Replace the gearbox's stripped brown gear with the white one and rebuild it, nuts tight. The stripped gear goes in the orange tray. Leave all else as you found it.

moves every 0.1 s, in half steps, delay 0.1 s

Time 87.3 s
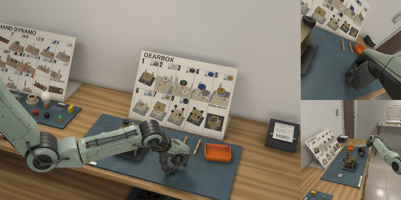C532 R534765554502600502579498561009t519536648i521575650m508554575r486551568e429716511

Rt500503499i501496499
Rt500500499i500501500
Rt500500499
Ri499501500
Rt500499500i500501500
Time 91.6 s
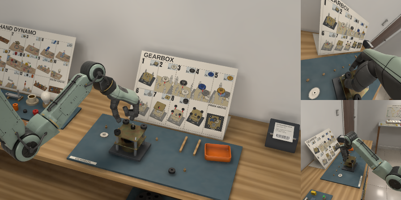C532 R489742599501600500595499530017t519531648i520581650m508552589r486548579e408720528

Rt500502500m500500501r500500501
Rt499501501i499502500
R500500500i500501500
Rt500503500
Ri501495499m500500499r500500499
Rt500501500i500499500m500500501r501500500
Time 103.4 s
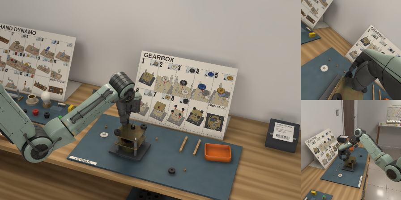C532 R489743599500600502531499595013t519535648i520580650m508554576r486552568e420718524

R498498499498570499500t500498500m500498508r500497507
R499500502501570498500t500498500m500500503
R499502502499570497500m500500503r500499503
R500500500498568499500m500500503r500500502
R500498500498568499500r500500502
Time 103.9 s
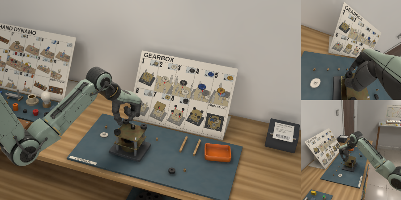C532 R489743599501600501584498554015t519532648i521580650m508552583r486549575e409721523

R499500502498570499500m500500502
R499500502498572499500i500501500m499500503r500500502
R499500502498574499500t501501500i500500501m499500504r500500503
R499500502498572499500t501504500i500497500
R499500502497572501500t500504500i500495500
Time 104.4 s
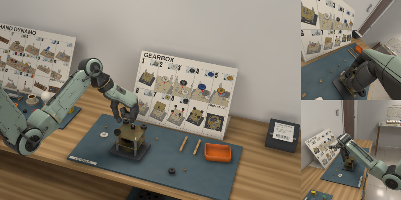C532 R489743599502600501599498488015t519533648i521581650m508552588r486549579e408719533

R501500503499572502500t500504500i500495500
R501500503499562502500t500501499i500497499
R500500500497510501500t501506498i501492497m500500497r500500497
R498500499497454501500t502512497i502487496m500500496
R498498496500432500500t501513497i502487496r500500496
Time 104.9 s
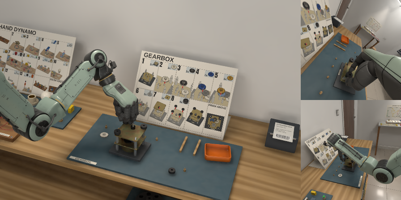C532 R489743599501600499588498453009t520536648i521577649m508552587r486549578e413713544

R498498496501428498500m500500496r500500497
R498498499500426500500i502486496m500500496r500500497
R500498500500426500500m500500496r500500497
R501498498502426501500m500500496r500501497
R499498497502428501500m500500496r500501497
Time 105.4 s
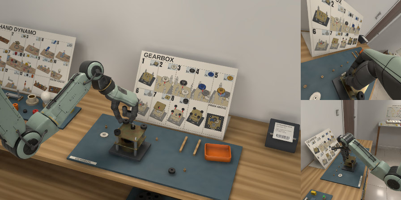C532 R489743599502600499598499521008t520538648i521577650m508552581r486549573e408720530

R499498497503428499500
R501498498503430499500m500501497r500501497
R501498498502430501500
R501498498502430501500
R500500500502430501500m500501499r500501499
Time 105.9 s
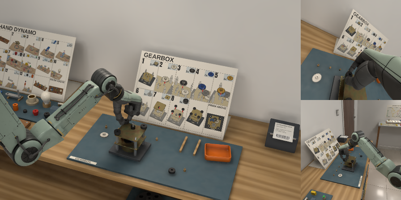C532 R489743599501600501563499578008t520538648i521577650m508553576r486551568e411721523

R500498500500428500500
R501498498500428500500
R501500498501428503500
R500498500501428503500
R502498501499428502500t500510497i502488497
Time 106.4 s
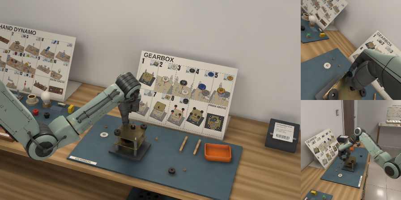C532 R489743599500600502499498600009t520538648i521577650m508554575r486552568e423716525

R502500501499428502500t500504499i501495499
R500498500500430500500t501500500i500501500
R500498500502452501500t500499500
Ri500501500
Rt499499500
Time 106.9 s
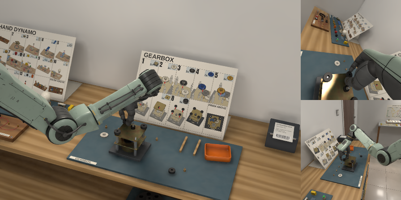C532 R490743599499600502446498584011t521536648i521579650m508554575r486552568e438705532

Ri500501500
R500500500498502499500
R500500500498526499500
R499498502500554500500
R497498498500568500500t500499500m500500501r500499501
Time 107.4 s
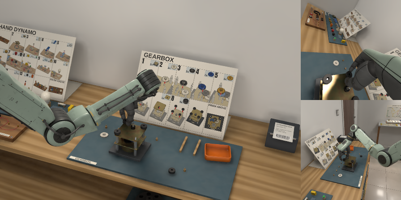C532 R490743599499600501458499591013t520535648i521580650m508554575r486552568e437706532

R497498498500572500500t500499500i500499500
R497502501501574498500t500498500m500499503r500499503
R499504502501572498500
R498502499498572499500
R498500499498572499500
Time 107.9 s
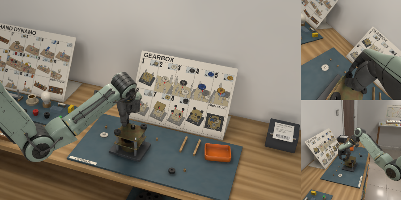C532 R489743599500600501526499596014t520533648i521579650m508553578r486550571e421717524

R500500500501570498500
R499500502499568497500
R497500501499568497500
R499500502499570497500
R500502500498570499500
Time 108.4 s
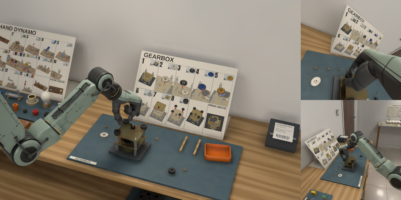C532 R489742599501600501581498559014t520533648i521580650m508553578r486550571e409721523

R497500501498570499500
R499500502498572499500
R499500502498572499500t500499500i500501500m500500504r500499503
R499500502498572499500t500503500m500499511r500498509
R499500502499572502500t500504500
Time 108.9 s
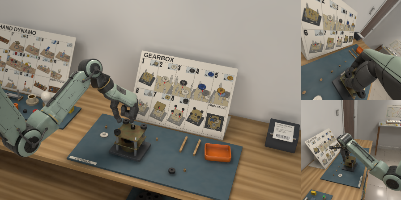C532 R489742599502600500600498494015t520533648i521580650m508553581r486549573e408719532

R499500502499572502500
R501500503497572501500t500501500i500497500r500500501
R501500503497534501500t500505499i500492499m500500498r500500498
R500500500497474501500t501511497i501487497m500500496r500500496
R499500497499438502500t501513496i502486496
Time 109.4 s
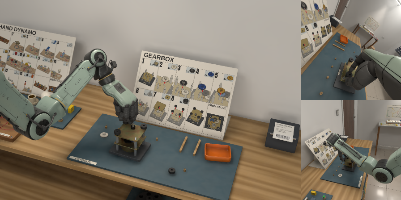C532 R489743599502600499586498449009t520537648i520578650m508552588r486548578e413712545

R498500496500428500500t501514496i502486496m500500496r500500496
R499500497500426500500m500500496r500500497
R499500497500426500500m500500496r500500497
R499500497502426501500t499513496m500500496r500501497
R499500497502426501500i502486496m500500496r500501497
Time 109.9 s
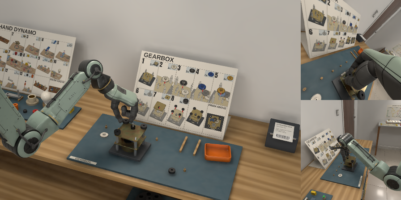C532 R489743599502600499599498515007t521538648i521577650m508552581r486548573e408719531

R499500497502428501500
R501500498500430500500m500501497r500501497
R501500498500430500500
R501500498501430503500
R501500498501430503500m500501499r500502499
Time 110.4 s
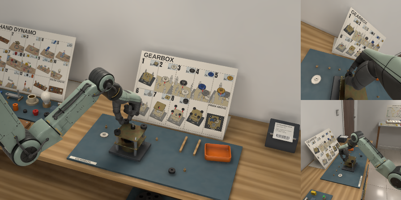C532 R489743599502600500567498574008t520538648i521577650m508553576r486550568e410721523

R503500499501428503500
R503500499501426503500
R503500499502426501500
R503500499502426501500
R502500501499426502500
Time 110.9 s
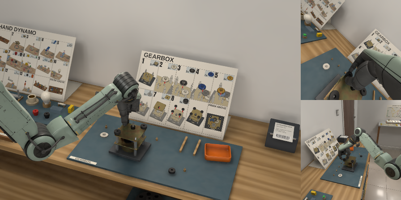C532 R489743599501600501505498600008t520538648i521577650m508554576r486552567e422716525

R502500501499428502500t500507498i501492498
R502500501499426502500t500501500i500499500
R502498501499454502500t500499500i500501500
R500498500501512503500
R498498499502556501500t499500500i500501500
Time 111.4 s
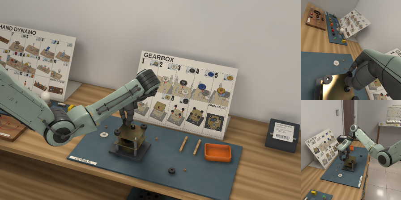C532 R490742599500600501455499589011t521536648i520578650m508554576r486552567e437707532

R497498498500570500500t499500500i500501500
R498498499500572500500t500499500i500501500
R499502502500572500500i500501500
R499502502501572498500
R498500499499572497500t500498500m500499503r500499503
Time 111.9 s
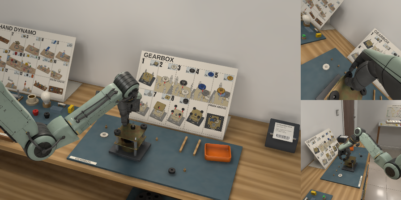C532 R489742599500600501521499598013t520535648i520580650m508554576r486552567e422716525

R498500499498572499500m500499506r500498505
R497500501501570498500t500498500m500500507r500499506
R499500502501568498500m500500503r500499506
R499502502498568499500t500499500m500498505r500499506
R499502502498570499500m500499506r500498505
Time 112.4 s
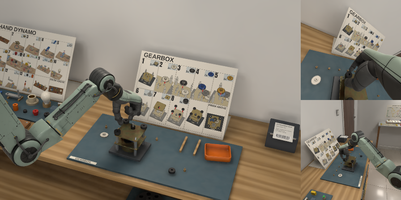C532 R489742598501600502578498563015t520532648i520581650m508553582r486550575e410721523

R497502501498570499500t500499500m500500506
R497500501498570499500m500500503
R499500502498572499500m500501502
R501500503497572501500t500501500i500498500
R500502504497572501500t500504500i500495500
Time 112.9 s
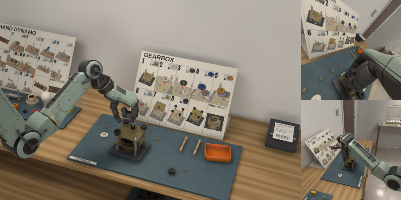C532 R489742598502600501600498500016t520532648i520581650m508552589r486548579e408720530

R498502503497572501500
R499500502497572501500i500496500
R500500500497554501500t500499500i500498499
R497500501499500502500t500504499i501493498m500500499r500500499
R498500499499450502500t501511497i502488496m500499496r500500497
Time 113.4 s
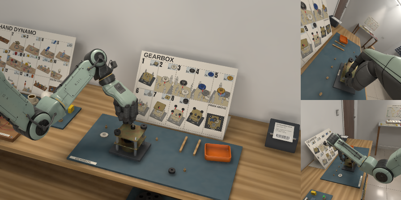C532 R489743599502600499584498446011t520534648i521577650m508553590r486548579e413712545

R498498496499430502500t501513497i502484496r500500496
R497498498500426500500m500500496
R498500499500426500500m500500496r500500497
R498500499500426500500m500500496r500500497
R498500499502426501500m500500496r500501497
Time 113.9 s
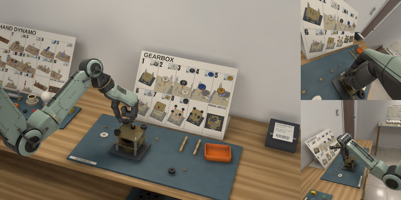C532 R489743599502600499600498509008t521537648i521576650m508552583r486548574e408719532

R498500499502426501500m500500496r500501497
R498500499502428501500
R498500499502430501500m500500497r500501497
R499500497500430500500
R499500497499430502500t500511497m500501498r500501498
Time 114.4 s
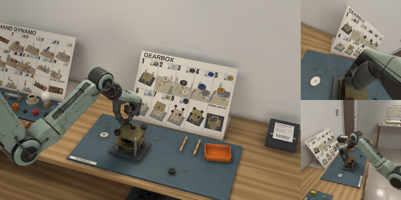C532 R489742599502600501571498570008t520537648i521576650m509552578r486550569e409721523

R499500497501428503500
R501500498501428503500i503485495m500501499r500502499
R501500498501426503500
R499500497499426502500
R501500498499428502500
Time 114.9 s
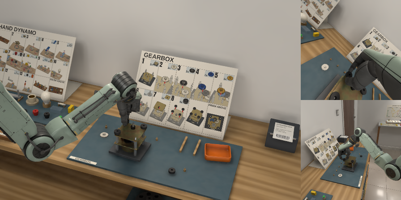C532 R489743599501600501511499599009t520537648i521576650m509554576r486552568e421717524

R501500498501426503500t501508498i501489497
R501498498501426503500t500503499i500496499
R501498498499432502500t501500500i500501500
R500500500499458502500t500499500
R500498500i501500500
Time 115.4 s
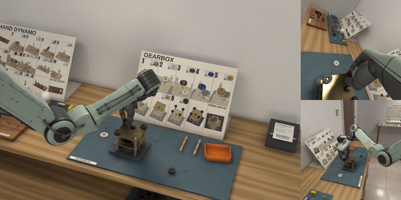C532 R490742599500600501449499586011t520536648i521578650m509554576r486552568e437706532

R498498499500496500500t499499500i500501500
Rt500498500i500502500
Rt500498500
R500500500500506500500
R500498500500532500500t500499500i499501500m500499506r500498505
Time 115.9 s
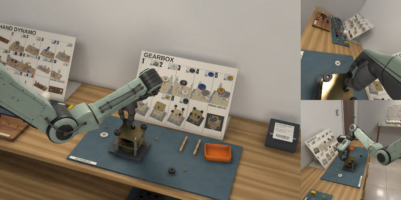C532 R490742599499600501446499584014t520534648i521580650m509554576r486552568e439705533

R498498499500560500500t500498500m500498509r500497508
R497500498502570501500m499498509r500497508
R498500499503572499500m499500506r500499506
R499502502501572498500r500500504
R497502501498572499500m500501502
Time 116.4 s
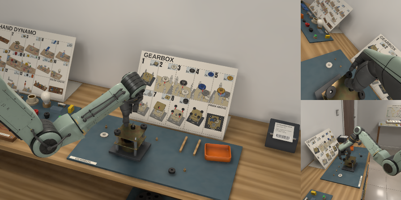C532 R489742598500600502502498600015t519532648i520581650m508552587r487549578e427714526

R498502499498572499500m500501502
R497500501501572498500
R497500501501570498500
R500500500498568499500m500500501r500499501
R500500500498568499500
